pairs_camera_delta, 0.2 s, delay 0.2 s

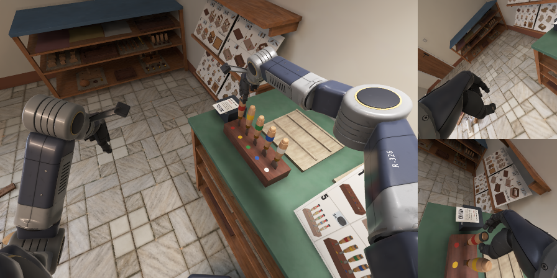R 139 -167 789, -1 64 76, 5 -76 64, 33, tips 15 23 124, 24 71 126, 6 71 125, -10 40 62, -22 40 55. L -290 13 572, 0 65 76, 38 70 -60, 17, tips 15 -25 125, 15 -69 126, 6 -43 74, -10 -41 66, -21 -39 59. Base. Camera 716, 0 -65 -76

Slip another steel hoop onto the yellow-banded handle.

R: position x=+38 y=-4 z=-36 grip=+1 thumb thumb_x=+0 thumb_y=+0 thumb_z=+0 index index_x=+0 index_y=+1 index_z=+0 middle middle_x=+0 middle_y=+0 middle_z=+0 ring ring_x=+0 ring_y=+0 ring_z=+3 little little_x=+1 little_y=-1 little_z=+4 | L: position x=+0 y=+0 z=+0 rotation rx=+0.0 ry=+0.0 rz=+0.0 thumb thumb_x=+0 thumb_y=+1 thumb_z=+0 index index_x=+0 index_y=+0 index_z=+0 middle middle_x=+0 middle_y=+0 middle_z=+0 ring ring_x=+0 ring_y=+0 ring_z=+0 little little_x=+0 little_y=+0 little_z=+0 | base forward=+0 left=+0 turn_left=+0.0
